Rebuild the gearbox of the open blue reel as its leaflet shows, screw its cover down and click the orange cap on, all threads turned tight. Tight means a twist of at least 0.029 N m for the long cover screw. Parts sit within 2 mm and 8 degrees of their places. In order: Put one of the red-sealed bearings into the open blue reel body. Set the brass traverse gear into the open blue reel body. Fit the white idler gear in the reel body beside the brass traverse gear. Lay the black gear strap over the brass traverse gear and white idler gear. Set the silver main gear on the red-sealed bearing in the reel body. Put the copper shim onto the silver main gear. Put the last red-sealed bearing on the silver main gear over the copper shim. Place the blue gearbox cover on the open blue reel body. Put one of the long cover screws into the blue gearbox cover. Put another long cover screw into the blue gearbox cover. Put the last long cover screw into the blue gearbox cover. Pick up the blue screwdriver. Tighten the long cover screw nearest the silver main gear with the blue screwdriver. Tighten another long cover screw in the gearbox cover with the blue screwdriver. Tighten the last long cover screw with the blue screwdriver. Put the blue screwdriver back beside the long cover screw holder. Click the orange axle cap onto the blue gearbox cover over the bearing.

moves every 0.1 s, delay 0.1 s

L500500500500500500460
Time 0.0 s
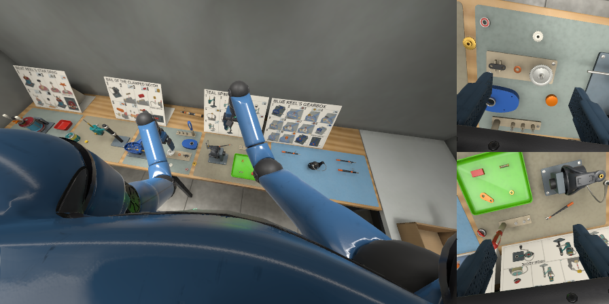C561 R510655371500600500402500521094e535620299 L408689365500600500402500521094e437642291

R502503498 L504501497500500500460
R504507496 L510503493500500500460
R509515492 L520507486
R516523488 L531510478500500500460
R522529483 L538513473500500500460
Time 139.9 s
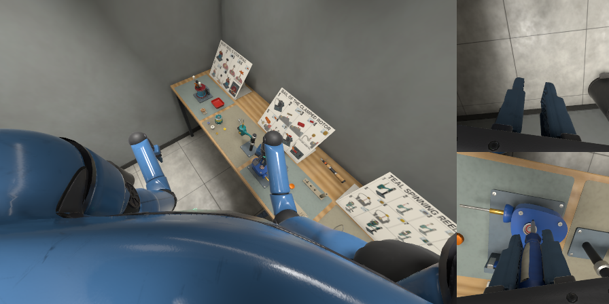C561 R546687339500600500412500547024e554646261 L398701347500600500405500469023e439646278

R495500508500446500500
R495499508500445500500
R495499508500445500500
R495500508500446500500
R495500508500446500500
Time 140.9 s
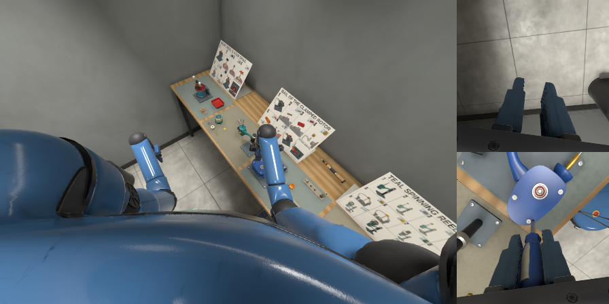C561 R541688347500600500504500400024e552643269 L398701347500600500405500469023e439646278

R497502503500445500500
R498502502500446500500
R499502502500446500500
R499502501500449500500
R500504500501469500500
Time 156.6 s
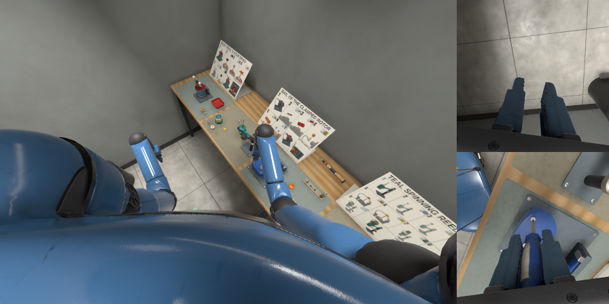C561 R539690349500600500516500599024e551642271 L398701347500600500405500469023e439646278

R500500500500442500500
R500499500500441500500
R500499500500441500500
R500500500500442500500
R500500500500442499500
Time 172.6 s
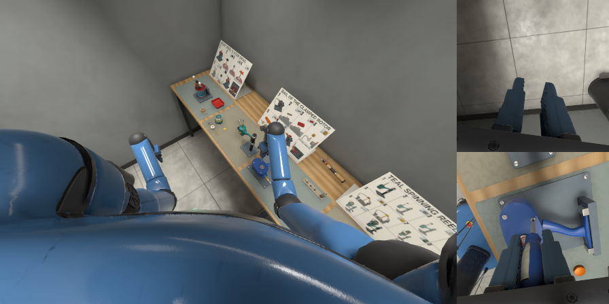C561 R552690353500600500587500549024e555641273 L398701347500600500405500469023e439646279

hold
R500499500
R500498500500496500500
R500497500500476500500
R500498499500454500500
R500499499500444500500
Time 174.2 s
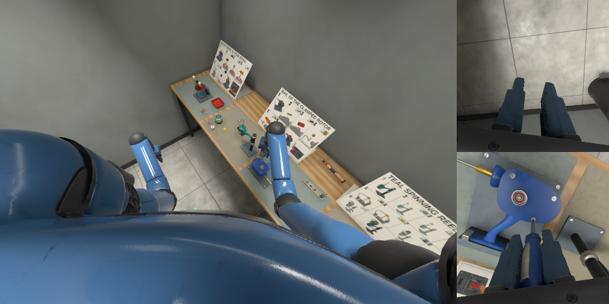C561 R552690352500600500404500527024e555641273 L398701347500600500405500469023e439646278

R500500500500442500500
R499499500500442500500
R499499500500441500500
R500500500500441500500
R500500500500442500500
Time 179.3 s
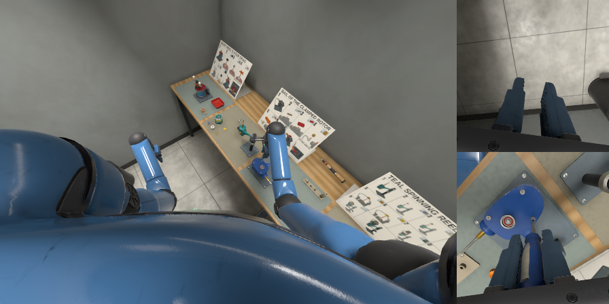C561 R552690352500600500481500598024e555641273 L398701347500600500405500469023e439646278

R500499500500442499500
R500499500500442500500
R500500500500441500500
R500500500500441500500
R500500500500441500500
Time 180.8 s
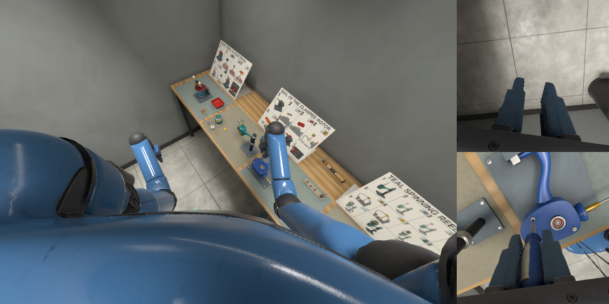C561 R551690352500600500529500404024e554641273 L398701347500600500405500469023e439646278

R500500500500446500500
R500502500500466500500
R500504500500492500500
R500503499500523500500
R500502500500547500500
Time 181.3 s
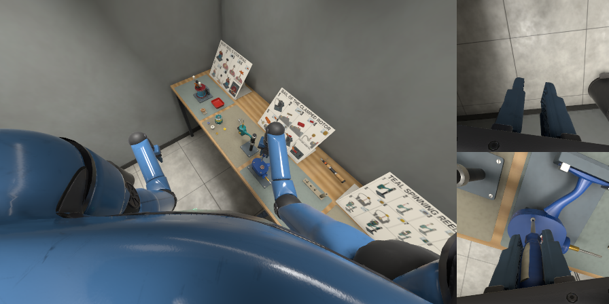C561 R551690352500600500591500458024e555641273 L398701347500600500405500469023e439646278

R500502500500557500500
R500502500500559501500
R500502500500560501500
R500502500500560500500
R500502500500560500500
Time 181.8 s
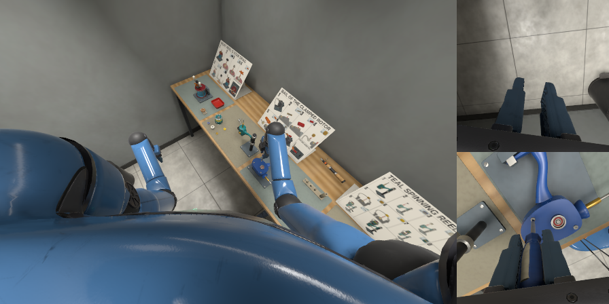C561 R552690353500600500512500401024e555641273 L398701347500600500405500469023e439646278

R500502500500560500500
R500502500500559501500
R500502500500559501500
R500502500500560500500
R500502500500560500500
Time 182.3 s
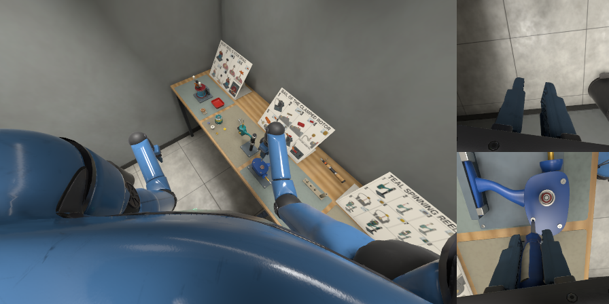C561 R552690353500600500416500446024e555641273 L398701347500600500405500469023e439646279

R501502500500559500500
R501502499500559501500
R500502499500560500500
R500502499500560500500
R500502499500559500500
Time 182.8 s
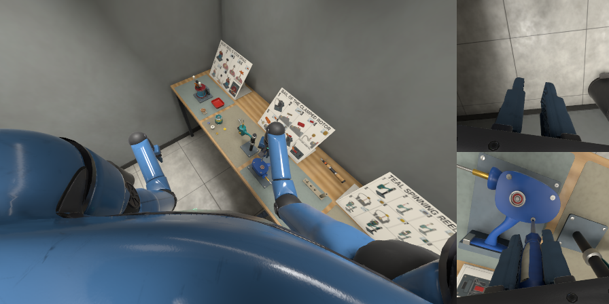C561 R552690353500600500415500553024e555641273 L398701347500600500405500469023e439646278

R500502499500559500500
R500502499500560500500
R500502499500560500500
R500502499500559501500
R500502500500559501500
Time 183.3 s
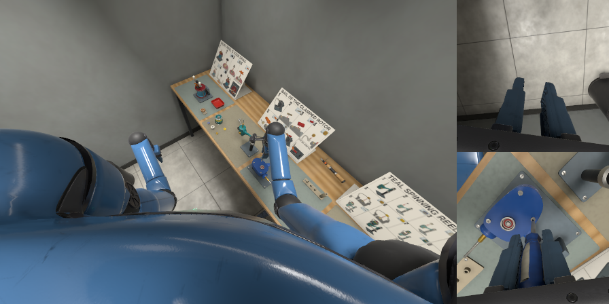C561 R552690352500600500510500599024e555641273 L398701347500600500405500469023e439646278

R500502500500560500500
R500502500500556500500
R500502499500535500500
hold
hold
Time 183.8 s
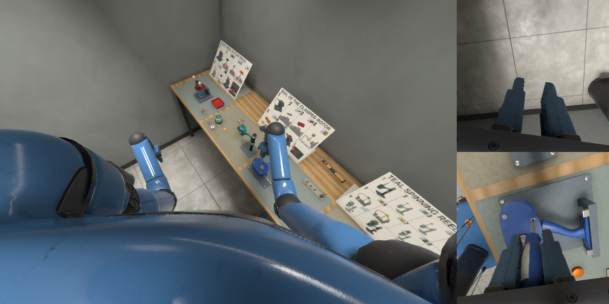C561 R552690352500600500587500548024e555641273 L398701347500600500405500469023e439646279

R500502500500501500500
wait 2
R500500500
R500498499500496500500
R500497499500476500500
R500498500500454500500
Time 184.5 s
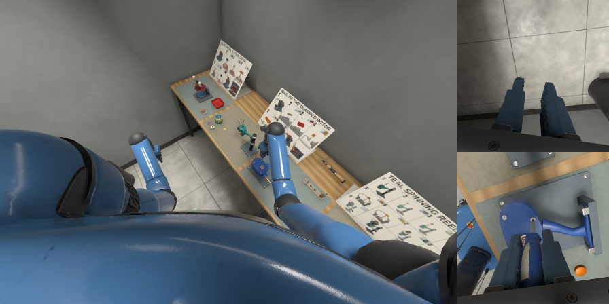C561 R552690352500600500588500548024e555641273 L398701347500600500405500469023e439646278

R501499500500444500500
R501499500500442500500
R500500500500441500500
R500500500500441500500
R500500500500442499500
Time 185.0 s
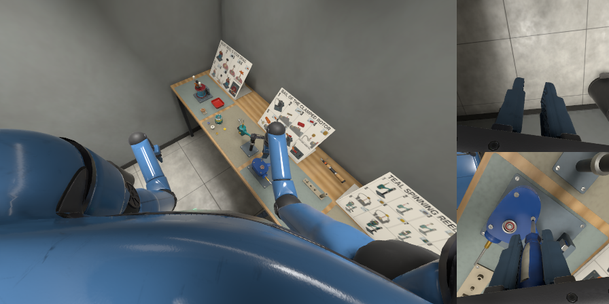C561 R552690352500600500504500600024e555641273 L398701347500600500405500469023e439646278

R500499500500442499500
R500499500500441500500
R500499501500441500500
R500500500500442500500
R499500500500442500500
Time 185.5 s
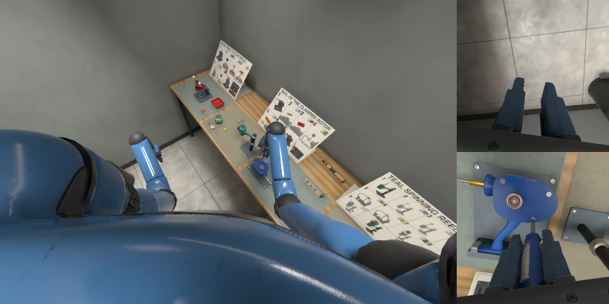C561 R552690353500600500412500547024e555641273 L398701347500600500405500469023e439646278

R500500500500441500500
R500499500500441499500
R499499500500442499500
R499500500500442500500
R500500499500442500500
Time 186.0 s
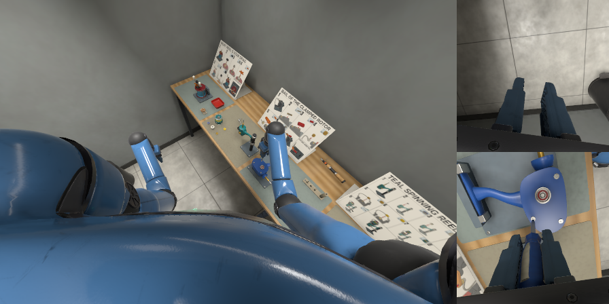C561 R551690353500600500419500441024e555641273 L398701347500600500405500469023e439646278

R500500499500442500500
R500500499500442499500
R500499500500441499500
R500499500500441500500
R500500499500442500500
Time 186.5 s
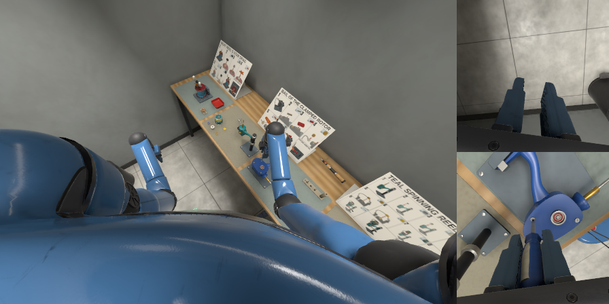C561 R551690352500600500519500402024e554641273 L398701347500600500405500469023e439646278

R500500499500442500500
R500500499500446500500
R500502500500466500500
R500504500500492500500
R500502500500523500500
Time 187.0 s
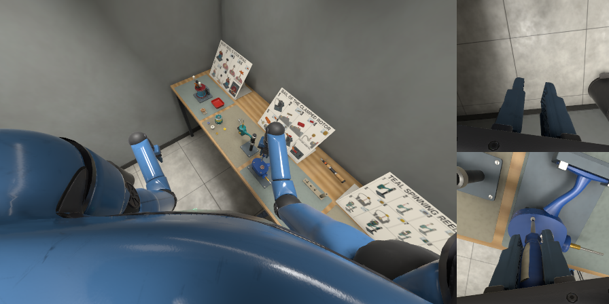C561 R551690352500600500591500459024e555641273 L398701347500600500405500469023e439646278

R500502500500548500500
R500502500500558500500
R500502500500559500500
R500502500500559500500
R500502500500560501500
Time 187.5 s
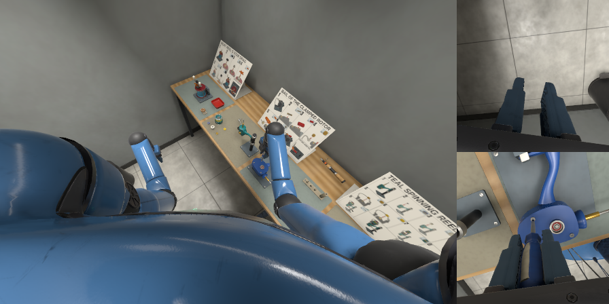C561 R551690353500600500534500406024e555641273 L398701347500600500405500469023e439646278

R500502500500560501500
R500502500500559500500
R500502500500559500500
R501502500500560500500
R501502500500560501500
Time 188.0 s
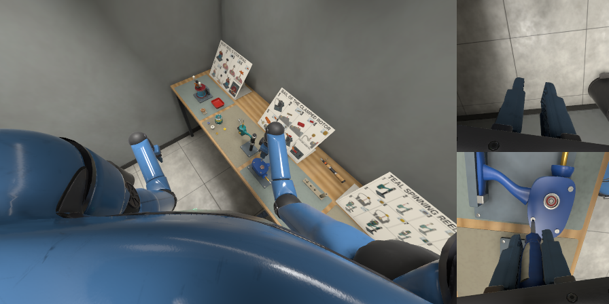C561 R551690353500600500430500428024e555641273 L398701347500600500405500469023e439646279

R501502500500560501500
R500502500500560500500
R500502499500559500500
R500502499500559500500
R500502499500560500500
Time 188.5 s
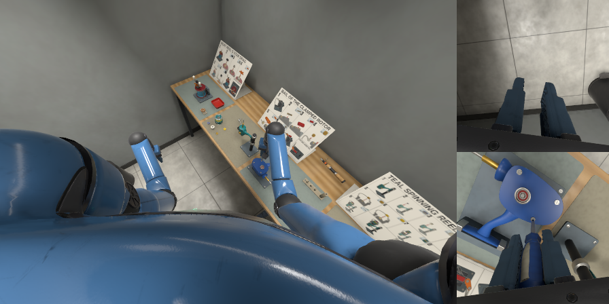C561 R552690353500600500405500532024e555641273 L398701347500600500405500469023e439646279

R500502499500560501500
R500502499500559501500
R500502499500560501500
R500502499500560500500
R500502499500559500500
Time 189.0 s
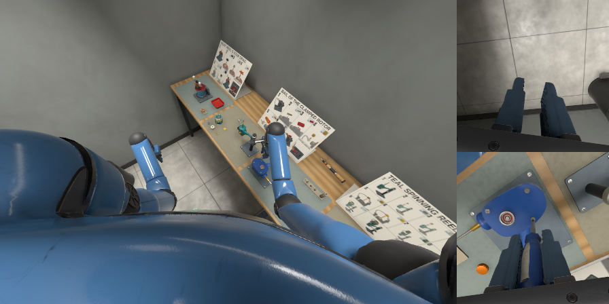C561 R552690352500600500488500599024e555641273 L398701347500600500405500469023e439646279

R500502500500560500500
R500502500500560500500
R500502500500555500500
R500502500500535500500
hold
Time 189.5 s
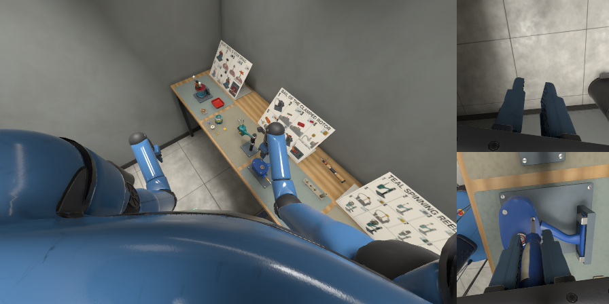C561 R552691352500600500577500564024e555641273 L398701347500600500405500469023e439646279

hold
hold
R500500499
R500498499500497500500
R500497500500476500500
R500498500500453500500
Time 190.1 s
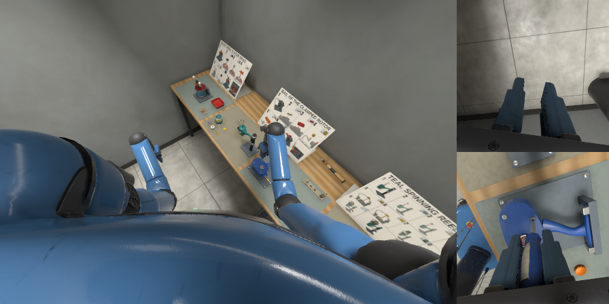C561 R552690352500600500587500549024e555641273 L398701347500600500405500469023e439646278

R500499500500444500500
R501499500500442500500
R501499500500442500500
R500500500500442500500
R500500500500442500500
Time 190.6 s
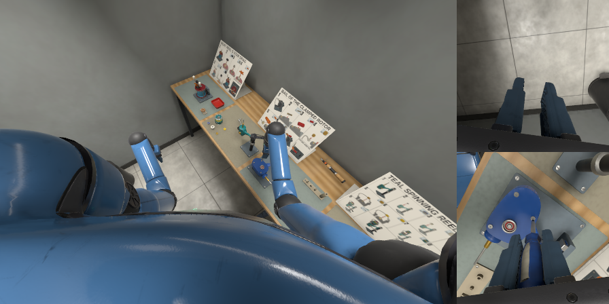C561 R552690352500600500504500600024e555641273 L398701347500600500405500469023e439646278

R500500500500442500500
R500500500500441500500
R500500500500441500500
R500499500500442499500
R499499500500442499500
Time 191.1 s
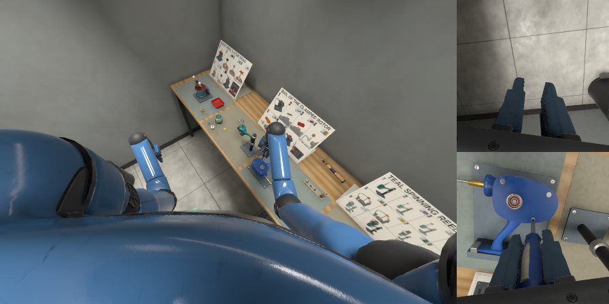C561 R552690352500600500417499556024e555641273 L398701347500600500405500469023e439646278

R499500500500442500500
R500500500500441500500
R500499500500441500500
R500499500500442499500
R500500500500442499500
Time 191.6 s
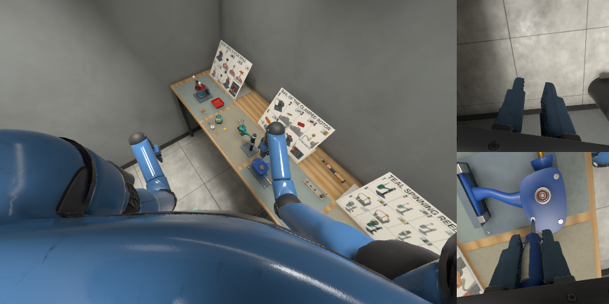C561 R552690352500600500413500450024e555641273 L398701347500600500405500469023e439646278

R499500499500442500500
R499499499500442500500
R500499499500441500500
R500500500500441500500
R500500500500442500500
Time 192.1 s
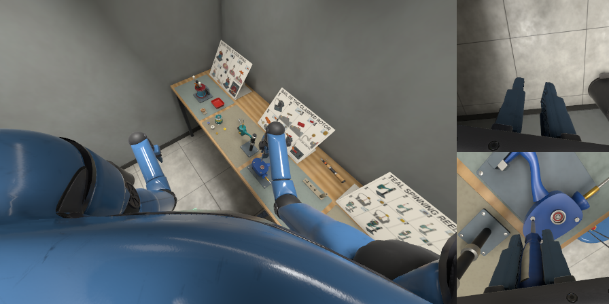C561 R551690352500600500519500402024e555641273 L398701347500600500405500469023e439646278

R500500499500442500500
R500500499500446500500
R500503499500466500500
R500505500500492500500
R500504500500523500500
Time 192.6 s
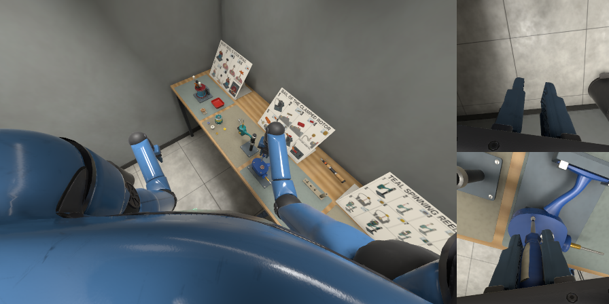C561 R551690352500600500591500458024e555641273 L398701347500600500405500469023e439646278

R500504500501548500500
R500504500500557500500
R501504501500559500500
R501504500500560500500
R501504500500560500500
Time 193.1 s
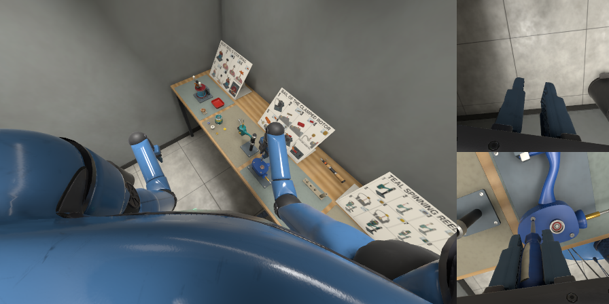C561 R551691353500600500534500406024e555641273 L398701347500600500405500469023e439646279

R501504500500559500500
R501504500500560500500
R501504500500560501500
R501504500500560501500
R501504500499560500500
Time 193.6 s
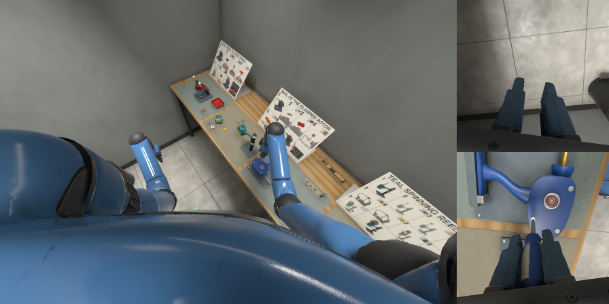C561 R552691353500600501430501429024e555641273 L398701347500600500405500469023e439646279

R500504499499559500500
R500504499500559500500
R500504499500560501500
R501504499500560501500
R500504499500559501500
